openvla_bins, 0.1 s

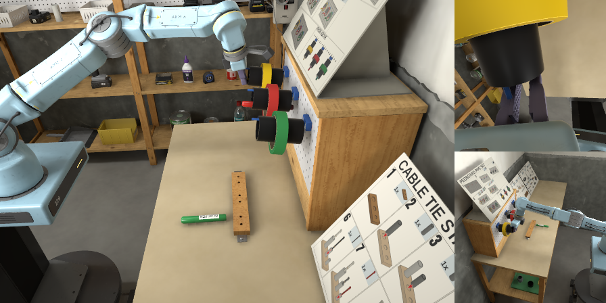R 50 -217 1006, 26 62 74, -1 76 -64, 12. Camera 643, -5 -82 -57

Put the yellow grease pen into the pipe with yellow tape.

128 128 128 128 128 128 0
